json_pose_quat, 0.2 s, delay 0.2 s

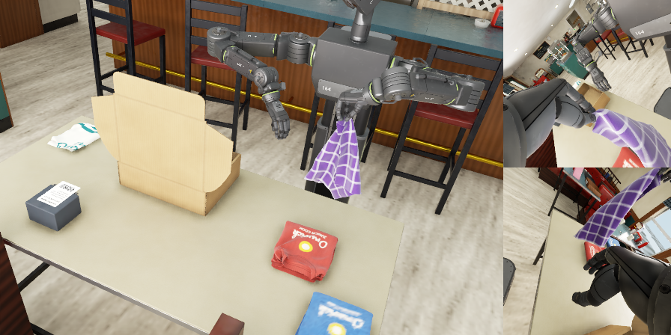R 351 -157 231, 0 0 -100, 53 85 0, 45, tips 13 11 105, 17 68 106, 4 68 105, -10 69 102, -23 70 91. L 488 78 433, -6 -16 -98, 34 93 -17, 0, tips 11 -31 105, 17 -40 105, 2 -42 106, -10 -38 102, -23 -40 92. Base. Camera 1671 240 1031, -77 -28 -58, -40 91 9
{"right": {"position": [0.351, -0.157, 0.231], "rotation": [0.000, 0.275, 0.962, 0.000], "gripper": 0.045, "thumb": [0.013, 0.011, 0.105], "index": [0.017, 0.068, 0.106], "middle": [0.004, 0.068, 0.105], "ring": [-0.010, 0.069, 0.102], "little": [-0.023, 0.070, 0.091]}, "left": {"position": [0.488, 0.078, 0.433], "rotation": [0.015, -0.173, -0.981, 0.086], "gripper": 0.000, "thumb": [0.011, -0.031, 0.105], "index": [0.017, -0.040, 0.105], "middle": [0.002, -0.042, 0.106], "ring": [-0.010, -0.038, 0.102], "little": [-0.023, -0.040, 0.092]}, "base": [0.000, 0.000, 0.000]}

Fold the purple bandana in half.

{"right": {"thumb": [0.013, 0.010, 0.105], "index": [0.018, 0.068, 0.106], "middle": [0.003, 0.068, 0.105]}, "left": {"position": [0.489, 0.063, 0.428], "rotation": [0.010, -0.191, -0.979, 0.067], "thumb": [0.015, -0.055, 0.094], "index": [0.016, -0.027, 0.099], "middle": [0.004, -0.034, 0.102]}}
